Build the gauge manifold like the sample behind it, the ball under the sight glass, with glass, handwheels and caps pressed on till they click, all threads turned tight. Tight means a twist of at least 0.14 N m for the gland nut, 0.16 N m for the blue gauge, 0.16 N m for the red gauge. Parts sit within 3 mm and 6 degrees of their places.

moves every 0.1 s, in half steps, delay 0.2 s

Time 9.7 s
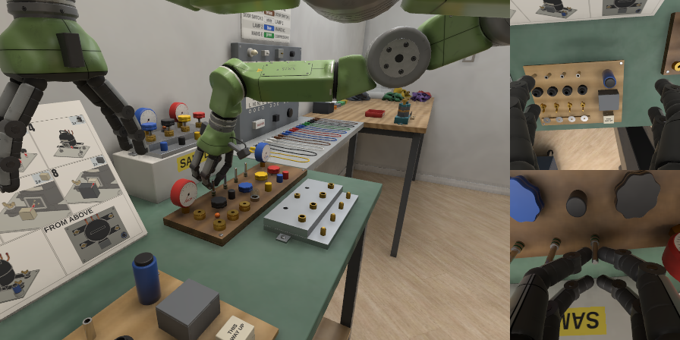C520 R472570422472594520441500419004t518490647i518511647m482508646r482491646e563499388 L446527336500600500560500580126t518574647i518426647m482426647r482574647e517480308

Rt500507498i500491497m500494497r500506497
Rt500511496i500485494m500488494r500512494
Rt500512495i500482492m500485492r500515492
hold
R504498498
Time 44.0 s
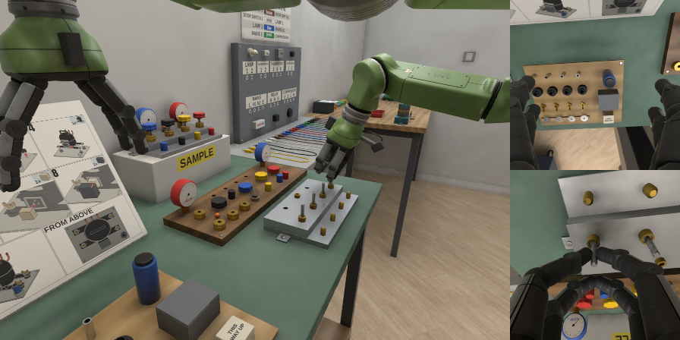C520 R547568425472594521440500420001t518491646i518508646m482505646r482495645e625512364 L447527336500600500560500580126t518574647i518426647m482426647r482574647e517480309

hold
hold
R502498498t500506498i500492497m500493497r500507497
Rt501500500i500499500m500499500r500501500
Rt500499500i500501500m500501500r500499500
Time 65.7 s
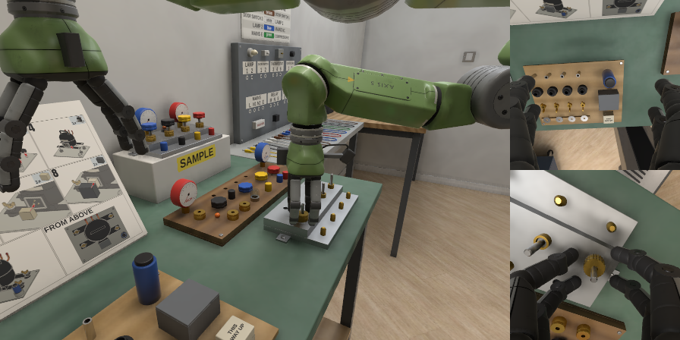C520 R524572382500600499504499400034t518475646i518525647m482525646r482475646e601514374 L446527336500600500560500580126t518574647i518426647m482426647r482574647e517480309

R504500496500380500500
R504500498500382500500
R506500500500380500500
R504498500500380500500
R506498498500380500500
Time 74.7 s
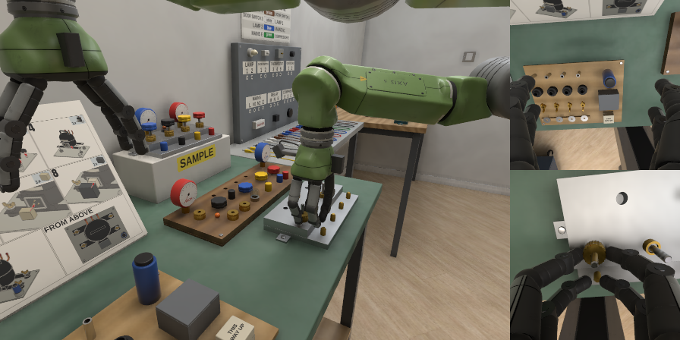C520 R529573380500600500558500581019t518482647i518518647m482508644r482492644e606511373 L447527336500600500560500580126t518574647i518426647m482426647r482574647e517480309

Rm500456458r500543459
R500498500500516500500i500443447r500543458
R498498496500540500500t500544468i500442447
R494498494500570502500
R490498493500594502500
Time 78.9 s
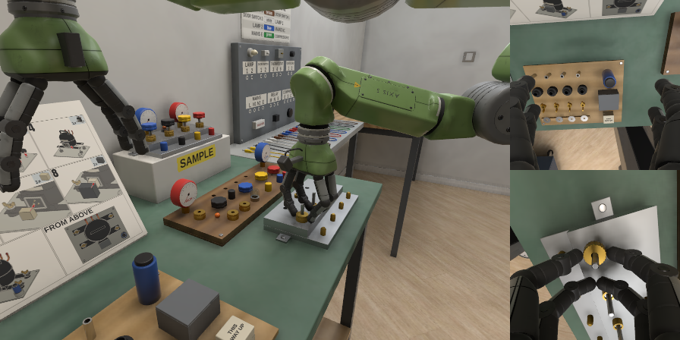C520 R528573386500600500432500573027t517478646i518522646m482511643r482491643e604521374 L447527336500600500560500580126t518574647i518426647m482426647r482574647e517480309

Rr500495501
Rt500501500
Rm500502500
R502500498r500499500
hold
hold
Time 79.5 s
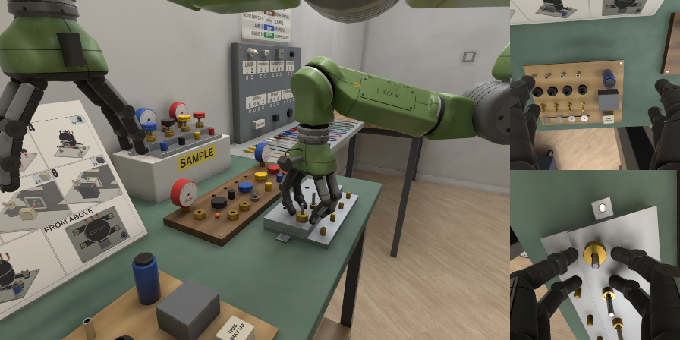C520 R528573386500600500432500573034t518475646i518525646m482524646r482476646e604521374 L447527336500600500560500580126t518574647i518426647m482426647r482574647e517480309

hold
R502474500
R500446500500492500500
R492432502500464500500
R484438501500434500500
R476464501500410500500
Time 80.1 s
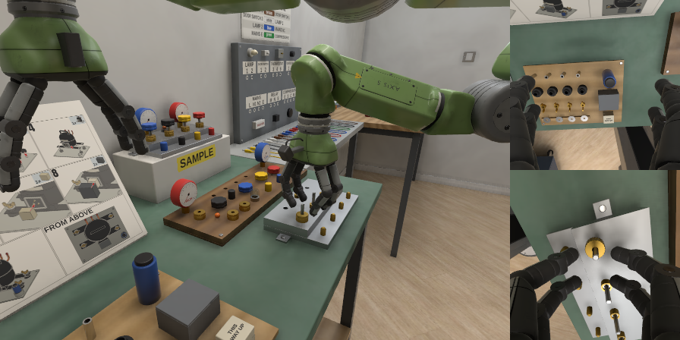C520 R528567385500600500428500570034t518475646i518525646m482525646r482475646e604520374 L447527336500600500560500580126t518574647i518426647m482426647r482574647e517480309

R472492500500396498500
R470506502500388498500
R470508502500388500500
R470508502500388502500
R470510500500388502500
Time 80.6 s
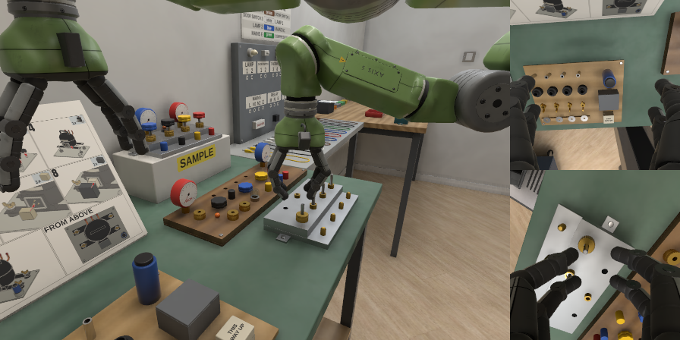C520 R521561386501600500400501492034t518475646i518525646m482525646r482475646e596516375 L446527336500600500560500580126t518574647i518426647m482426647r482574647e517480309

R470508500500388502500
R470508502500388502500
R470508502500388502500
R470508502502388500500
R472508500502388500500
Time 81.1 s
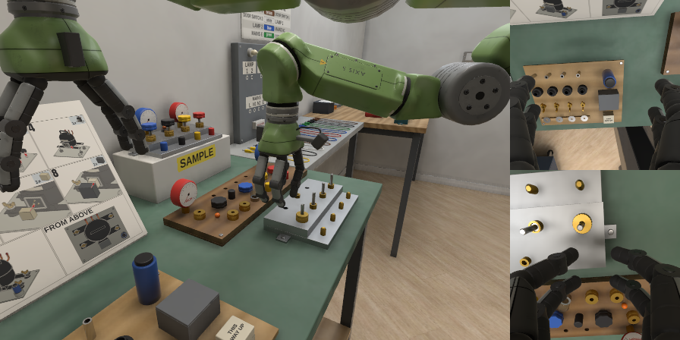C520 R513564386500600500452500412034t518475646i518525646m482525646r482475646e589513376 L447527336500600500560500580126t518574647i518426647m482426647r482574647e517480308

R472508502500388500500
R470508502500388502500
R470508502500388502500
R472508500500388502500
R470508502500388502500
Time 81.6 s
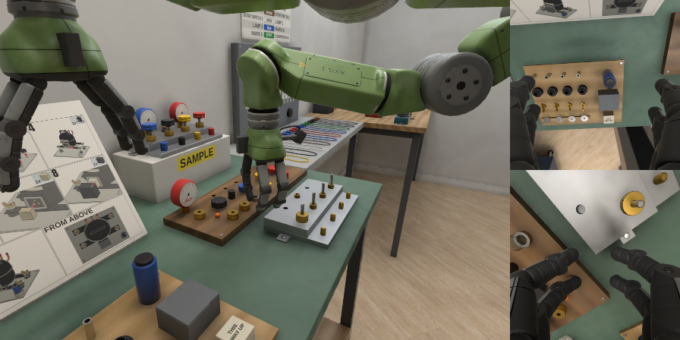C520 R504567386500600500547500412034t518475646i518525646m482525646r482475646e581509377 L446527336500600500560500580126t518574647i518426647m482426647r482574647e517480308

R470508500500388500500
R472508500500390500500
R472508500500390502500
R474510502500394502500
R478512503500412502500
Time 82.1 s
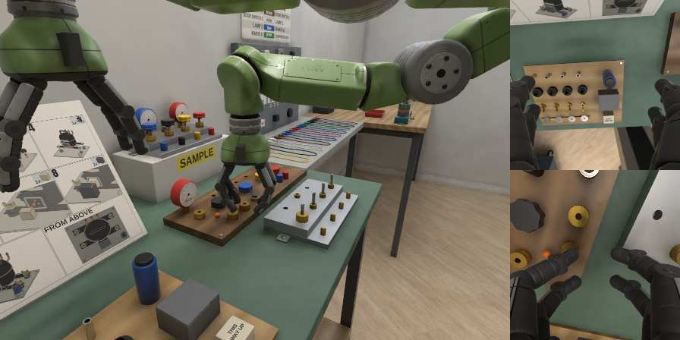C520 R496569387501600500599499490034t518475646i518525646m482525646r482475646e573505378 L446527336500600500560500580126t518574647i518426647m482426647r482574647e517480308

R484514501500434502500
R492508502500462502500
R500502500
hold
hold
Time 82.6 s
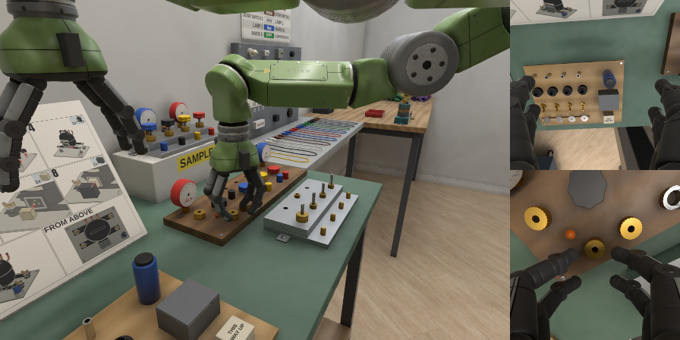C520 R491572387501600500588500548034t518475646i518525646m482525646r482475646e568502378 L446527336500600500560500580126t518574647i518426647m482426647r482574647e517480308

R504506500500492500500
R506514502500482500500
R506518502500484500500
R504518502500490502500t500502500i500498500m500498500r500502500
R502512500t500508500i500492500m500492500r500508500
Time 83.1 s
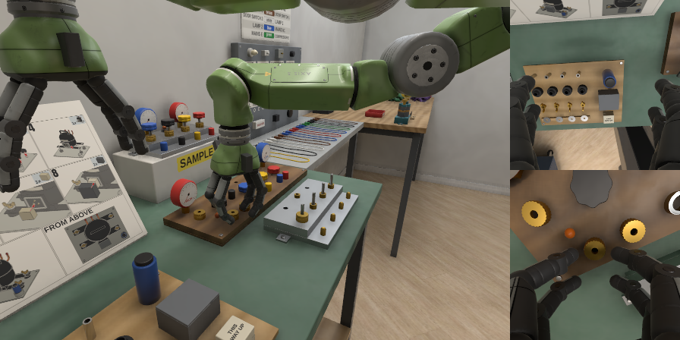C520 R492574387501600500584500555034t518475646i518525646m482525646r482475646e568502378 L446527336500600500560500580126t518574647i518426647m482426647r482574647e517480308

R502506500t500512500i500489500m500489500r500512500
Rt500511500i500489500m500489500r500511500
Rt500502499i500496499m500497499r500503499
Rt500505496i500489495m500494496r500506496
Rt500510494i500483492m500490494r500510494
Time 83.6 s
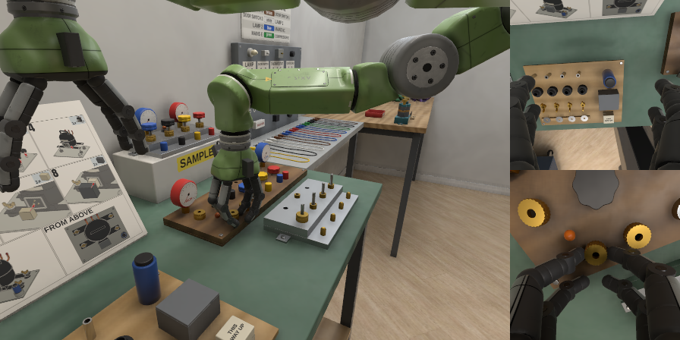C520 R491576387500600500582500557021t518483648i518520648m482514646r482486647e568503378 L447527336500600500560500580126t518574647i518426647m482426647r482574647e517480308

Ri500485494
Rt500512496i500484494m500493498r500507497
hold
Rr500504499
hold
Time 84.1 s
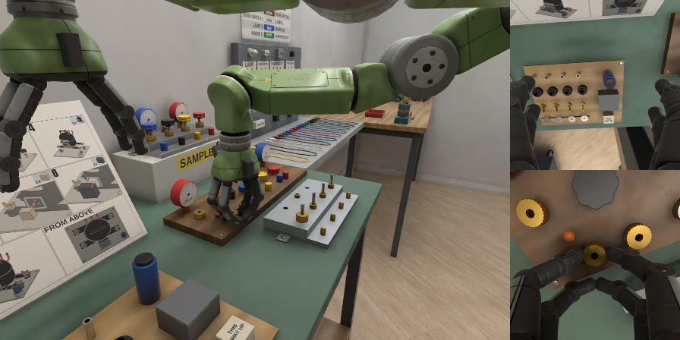C520 R492577387500600500582500557019t518482646i518518646m482507642r482494642e568503378 L446527336500600500560500580126t518574647i518426647m482426647r482574647e517480308

hold
R512480503500498500500
R524460503500496500500
R552454507500490500500
R578460509500482500500
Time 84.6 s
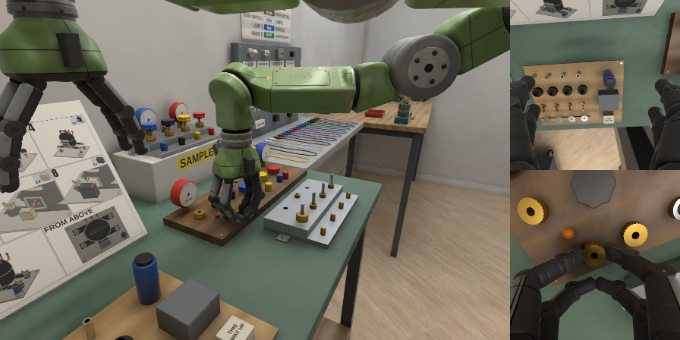C520 R493574387500600500582500557019t518482646i518518646m482507642r482494642e569503378 L446527336500600500560500580126t518574647i518426647m482426647r482574647e517480308

R597468512500478498500
R603470514500476498500
R603474514500476498500
R603476514500476498500
R601480512500476498500
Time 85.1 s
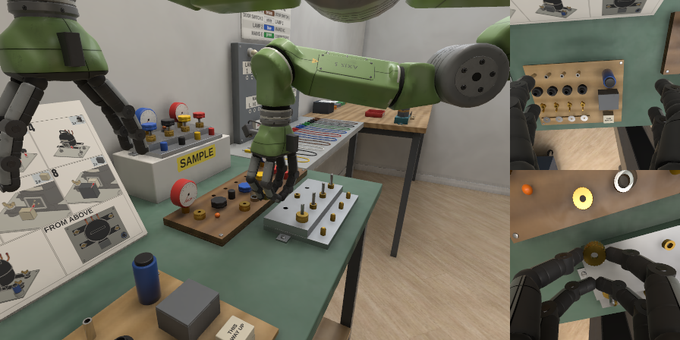C520 R513565390499600500571501570019t518482646i518518646m482507642r482494642e587506377 L447527336500600500560500580126t518574647i518426647m482426647r482574647e517480308

R595486512500478498500
R577498511500482498500
R554510507500488498500
R528510504
R510504501
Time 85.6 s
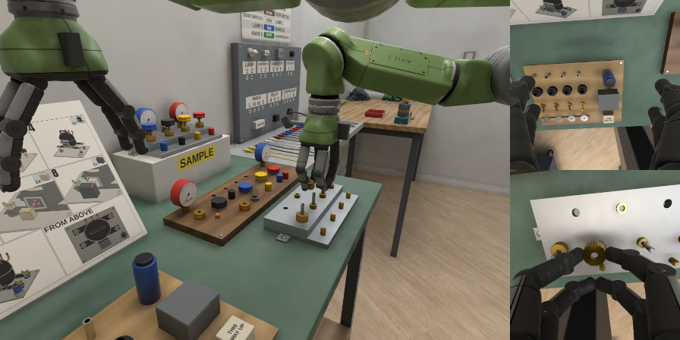C520 R535562393499600500557501582019t518482646i518518646m482507642r482494642e609506374 L447527336500600500560500580126t518574647i518426647m482426647r482574647e517480309

R502500500502500498500
hold
hold
R504508500
R504516500
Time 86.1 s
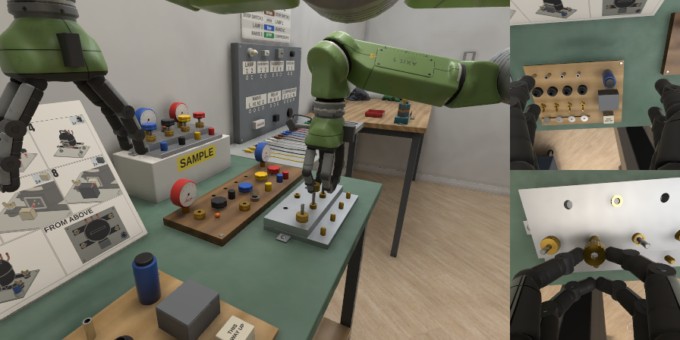C520 R537563393500600500556500583019t518482646i518518646m482507642r482494642e612506374 L446527336500600500560500580126t518574647i518426647m482426647r482574647e517480309

R504518500
R502516500
R502514500
R502512500
hold
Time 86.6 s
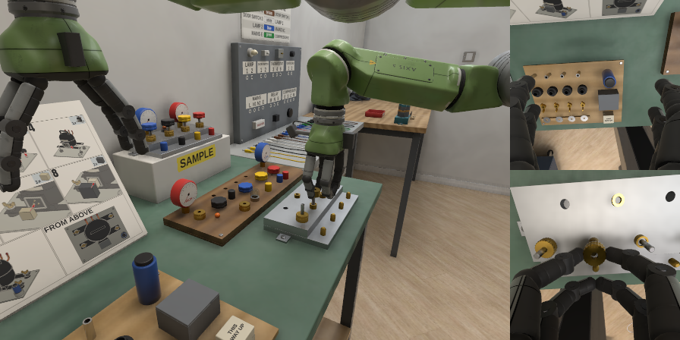C520 R537567394501600500556499583019t518482646i518518646m482507642r482494642e612507373 L447527336500600500560500580126t518574647i518426647m482426647r482574647e517480309

R502500500500500502500
hold
hold
R502508500
R502518500
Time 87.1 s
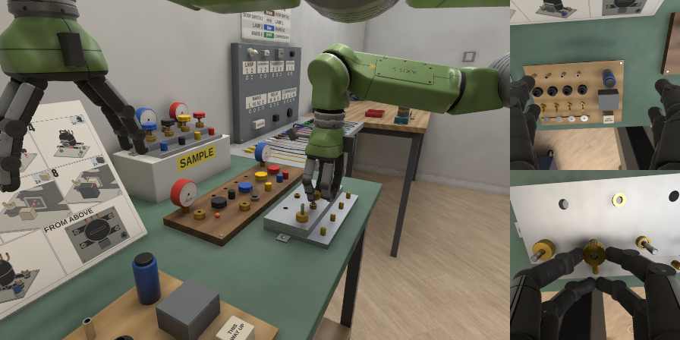C520 R537568394500600500556500583019t518482646i518518646m482507642r482494642e612508373 L447527336500600500560500580126t518574647i518426647m482426647r482574647e517480309

R502524500
R502522498500504500500
R500512496500528500500
R497506492500556500500
R491504489500588500500
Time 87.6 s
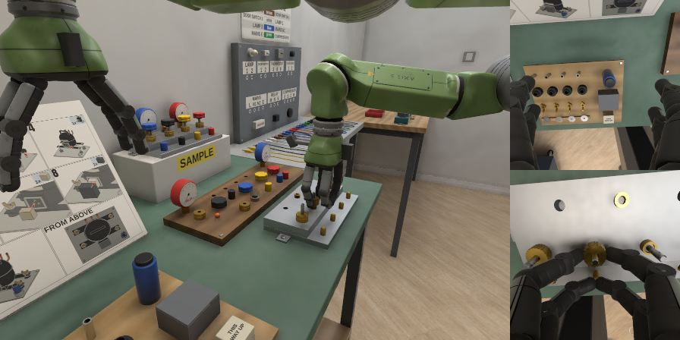C520 R537572394500600500558500581019t518482646i518518646m482507642r482494642e612509373 L447527336500600500560500580126t518574647i518426647m482426647r482574647e517480309

R489504491500610500500
R484500495500620500500
R484498497498620500500
R484498501500620502500t500513495i500486495
R484498505500622502500
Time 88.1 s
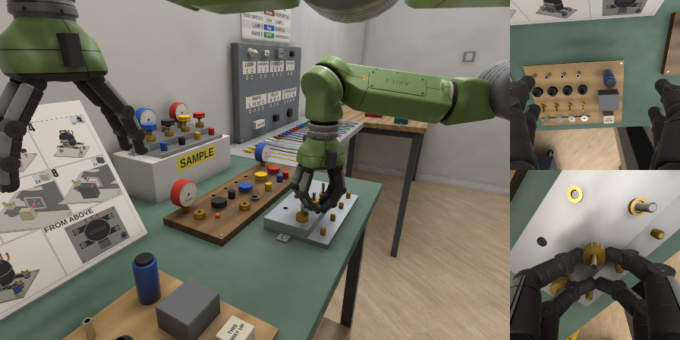C520 R534573391500600500600500509019t518482647i518517646m482507642r482494642e610512374 L446527336500600500560500580126t518574647i518426647m482426647r482574647e517480309

R485498509500622500500
R489498513500620500500
R491498515500620500500
R495498518500622500500
R499498518500622500500
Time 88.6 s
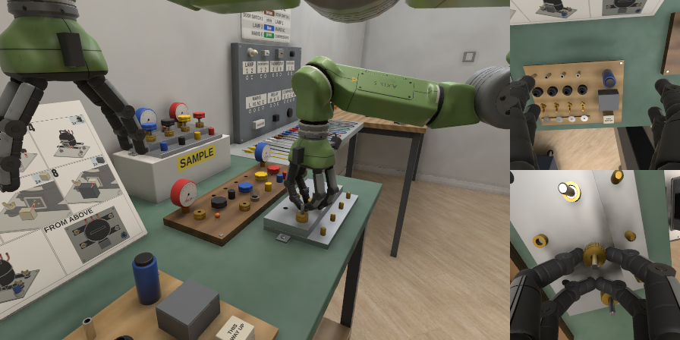C520 R530573393500600500557500418019t518482646i518518646m482507642r482494642e605514375 L446527336500600500560500580126t518574647i518426647m482426647r482574647e517480309

R503498518500620500500
R507498518500620500500
R511498517500620500500
R513498515500620500500
R515498513500622500500
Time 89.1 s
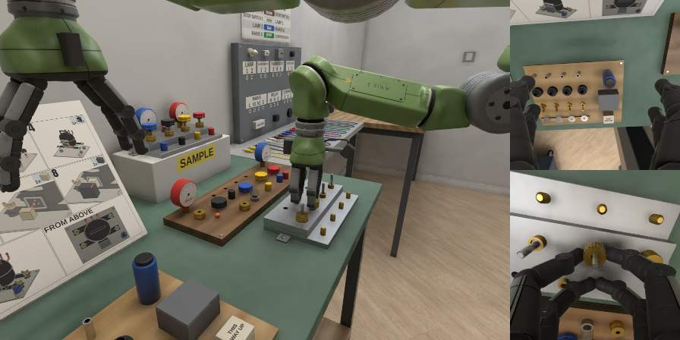C520 R529573398500600500455500411019t518483646i518518646m482507642r482494642e603517376 L446527336500600500560500580126t518574647i518426647m482426647r482574647e517480309

R517498509500622500500
R520498505500620500500
R520498501500620500500
R520498499500618500500
R516496495500602500500
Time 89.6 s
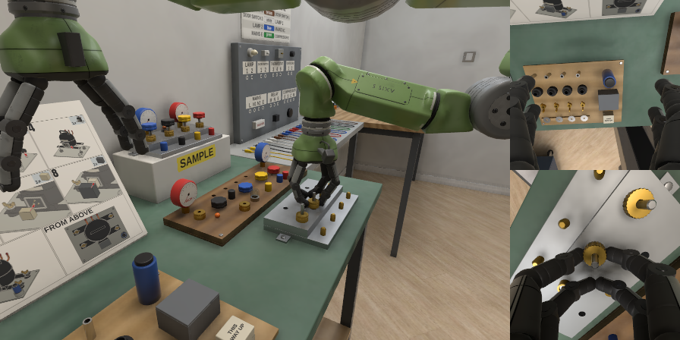C520 R533573401500600500400500496019t518483646i518518646m482507642r482494642e606519376 L447527336500600500560500580126t518574647i518426647m482426647r482574647e517480309

R514498495500580500500
R508498497500546500500
hold
hold
R502498500500500500500
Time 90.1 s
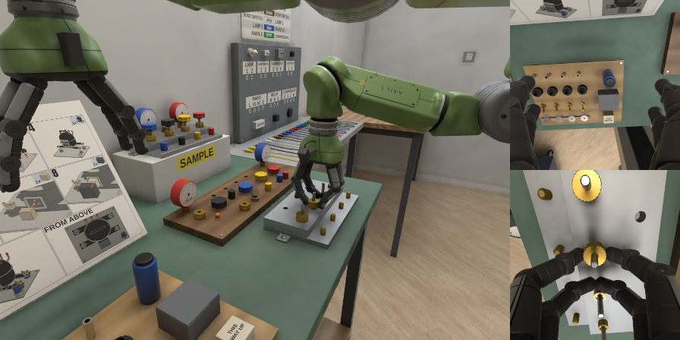C520 R536573400500600500420500560019t518482646i518518646m482507642r482494642e609520375 L447527336500600500560500580126t518574647i518426647m482426647r482574647e517480309

hold
Rt500509497i499488497m500497499r500503499
Rt500503499i500496499m500499500r500501500
Rt500499500i500501500m500501500r500499500
Rt500499500m500501500r500499500
Rt500499500i500502500m500502500r500498500
Rt500498500i500502500m500503500r500497500
R502498500t500495500i500505500m500509501r500491501
Rt500495500m500512503r500488503
Rm500512503r500488503
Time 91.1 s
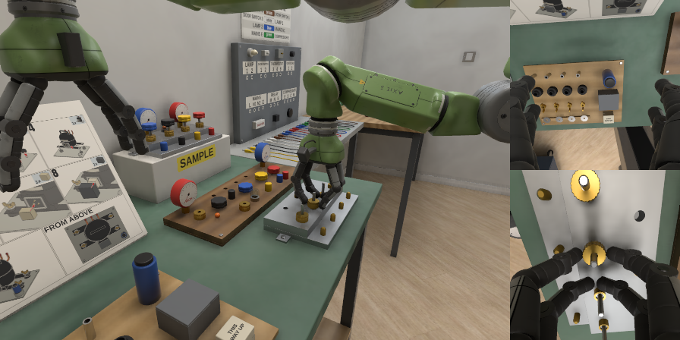C520 R536573400500600500420500560026t518479647i518521647m482510643r482491643e609520375 L447527336500600500560500580126t518574647i518426647m482426647r482574647e517480309

Rm500508502r500491502
R502500498500496500500m500505501
R496498496500472500500m500503501r500497501
R490496493500442500500
R489496487500412500500
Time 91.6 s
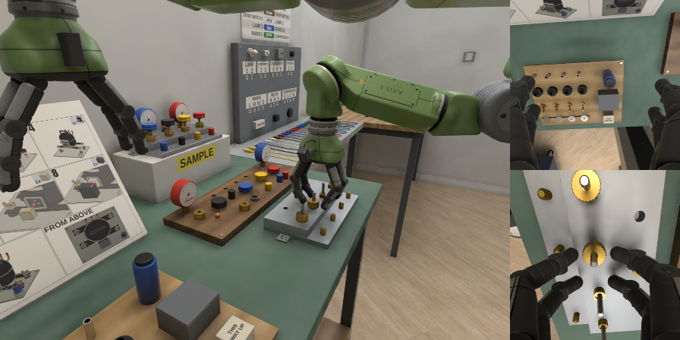C520 R536573400500600500419500558034t518475647i518525647m482523646r482477646e609520375 L447527336500600500560500580126t518574647i518426647m482426647r482574647e517480309

R489498483500392500500r500499500
R493498488500380500500
R498498494500378500500
R500500498500378500500
R500500498500380500500
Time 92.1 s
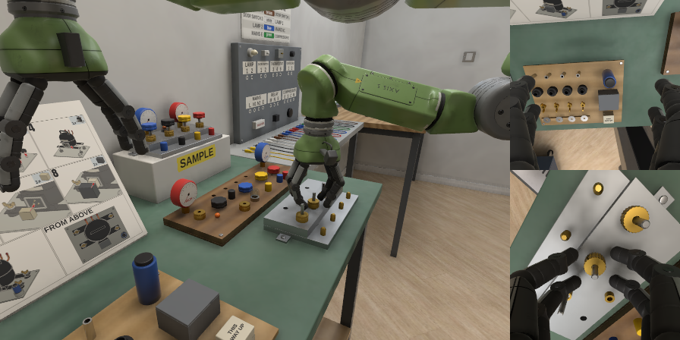C520 R533572397500600500403500476034t518475647i518525647m482524647r482475647e607519375 L446527336500600500560500580126t518574647i518426647m482426647r482574647e517480309

R500500498500378500500
R500498496500378500500
R500498496500378500500
R502500496500380500500
R502500496500378500500
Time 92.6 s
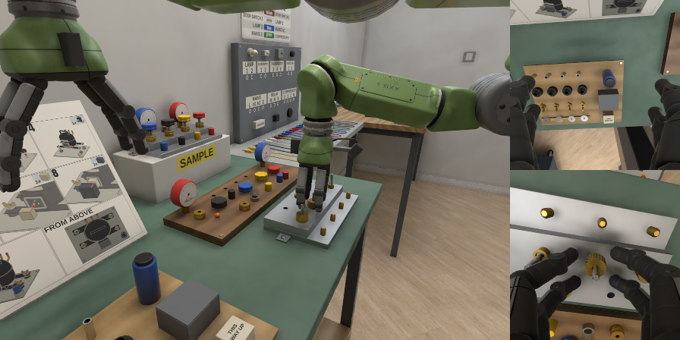C520 R533572396500600500475500403034t518475647i518525647m482524647r482475647e607517375 L447527336500600500560500580126t518574647i518426647m482426647r482574647e517480309

R502498496500378500500
R504498498500378500500
R504498498500380502500
R504498498500380502500
R506500498500378500500
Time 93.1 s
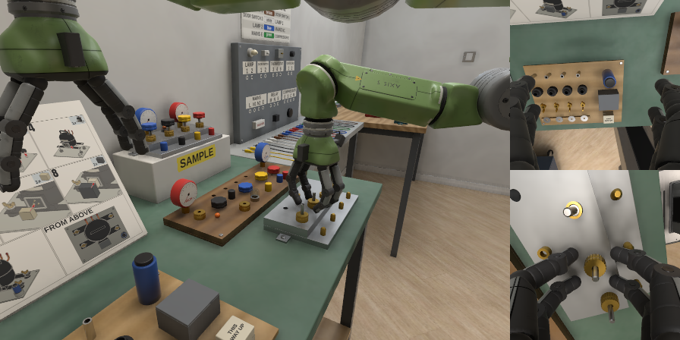C520 R533572396500600500573500432034t518475647i518525647m482524647r482475647e607515375 L447527336500600500560500580126t518574647i518426647m482426647r482574647e517480309

R506500498502378500500
R506500496500380500500
R510498493500380500500
R517498489500382500500
R521498491500398502500
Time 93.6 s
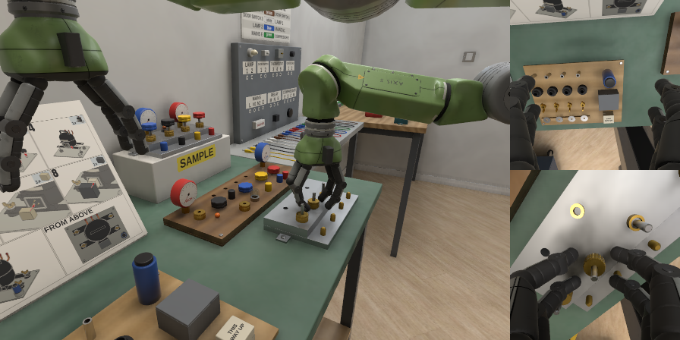C520 R534573395501600500595500530034t518475647i518525647m482524647r482475647e608513375 L447527336500600500560500580126t518574647i518426647m482426647r482574647e517480309

R518500495500420502500t500504500i500497500m500497500r500503500
R512500499500454500500t500509500i500492500m500492500r500508500
R506502500t500513500i500488500m500488500r500512500
R502500500500498500500t500506500i500489500m500490500r500511500
Rt500500499i500499500m500495500r500505500
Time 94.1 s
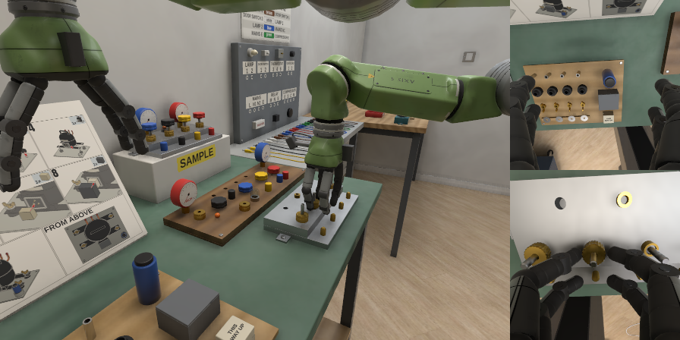C520 R538572394500600500554500584024t518480647i518520647m482520647r482479647e612511373 L447527336500600500560500580126t518574647i518426647m482426647r482574647e517480309

Rt500509496i500491496m500494497r500506497
Rt500521491i500475488m500480490r500519490
R502500500500500500500t500530486i500463479m500469481r500531481
Rt501532484i500460476m500471481r500529482
R502500500500504500500m500473482r500527483
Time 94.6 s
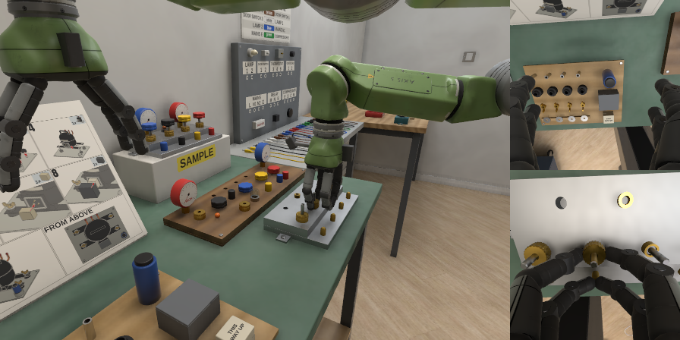C520 R537573394500600500554500584019t518482647i518517647m482505643r482494643e612511373 L447527336500600500560500580126t518574647i518426647m482426647r482574647e517480309

R500500498500528500500t500530484r500526483
R496500496500558500500
R490500493500590500500e490494501 Le498502500
R488500493500610500500
R486500495500620500500
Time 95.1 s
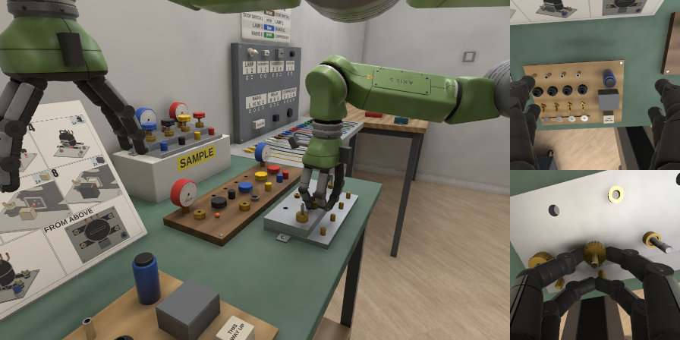C520 R537573393500600500574500568018t518483647i518517647m482505642r482495642e611511374 L447527336500600500560500580126t518574647i518426647m482426647r482574647e517480309

R484500499500624500500
R484500503500624500500
R486500505500622500500
R487500509500622500500
R489500513500624500500
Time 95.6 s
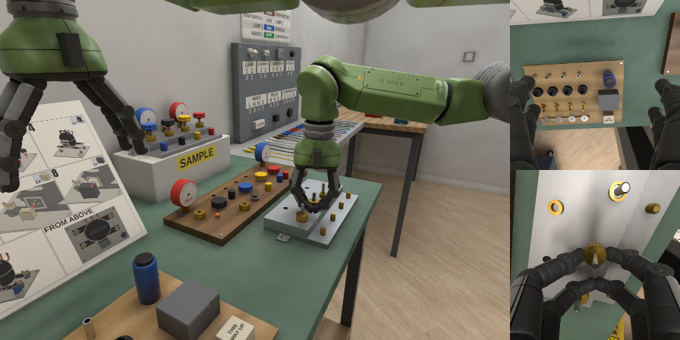C520 R532573392500600500595500470018t518484647i518517647m482505642r482495642e608512374 L446527336500600500560500580126t518574647i518426647m482426647r482574647e517481309

R493500516500624500500
R497500518500622500500
R501500518500622500500
R503500518500622500500
R507500518500620500500
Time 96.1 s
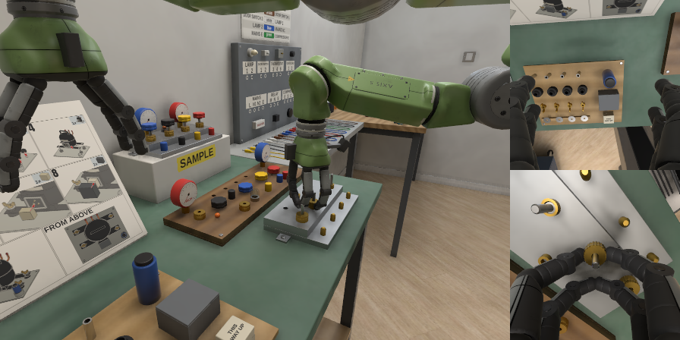C520 R529573395500600500519500402018t518484647i518518647m482505642r482495642e604515375 L446527336500600500560500580126t518574647i518426647m482426647r482574647e517481309

R511500517500622500500
R515500515500622500500
R517500511500622500500
R520500507500620500500
R520500505500622500500
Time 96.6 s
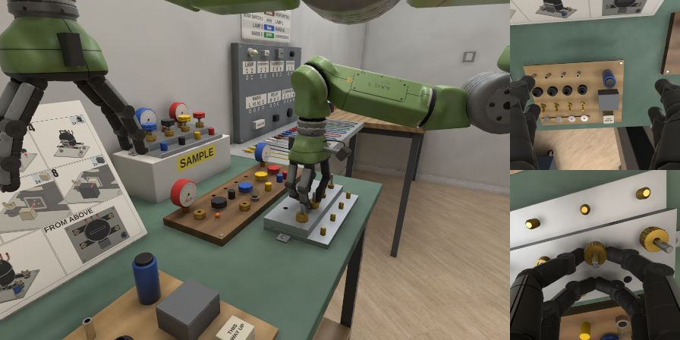C520 R531573400500600500423500436018t518484647i518518647m482505642r482495642e604517376 L447527336500600500560500580126t518574647i518426647m482426647r482574647e517481309

R520500501500622500500
R520500497500618500500
R516500495500602500500
R512500495500580500500
R508500497500546500500
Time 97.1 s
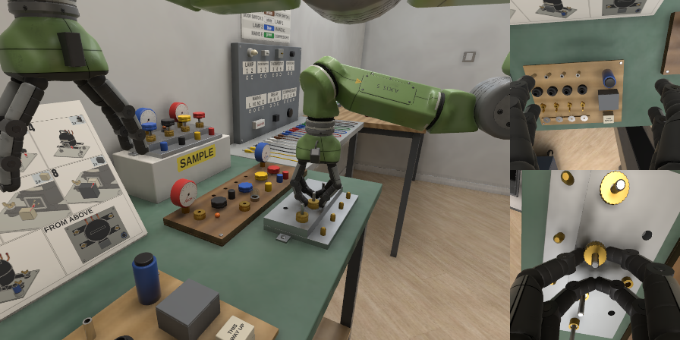C520 R535573400500600500407500535018t518484647i518518647m482505642r482495642e607519375 L447527336500600500560500580126t518574647i518426647m482426647r482574647e517481309

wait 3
Rt500516494i500477491m500486493r500514493
Rt500501500i500499500m500499500r500501500
Rt500499500i500501500m500501500r500499500
Rt500499500i500501500m500501500r500499500
Rt500499499i500501499m500501499r500499499
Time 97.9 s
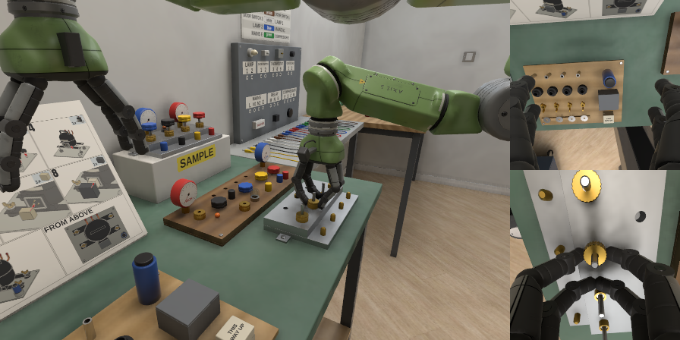C520 R536573400500600500420500560021t518482647i518519647m482506644r482493643e609519375 L447527336500600500560500580126t518574647i518426647m482426647r482574647e517481309

Rt500498499i500502499m500502499r500498499
Rt500492499i500508499m500513501r500488501
Ri500507500m500515503r500486503
Rt501496500i500503500m500513503r500487503
Rt501500500m500508502r500492502
R498498498500486500500
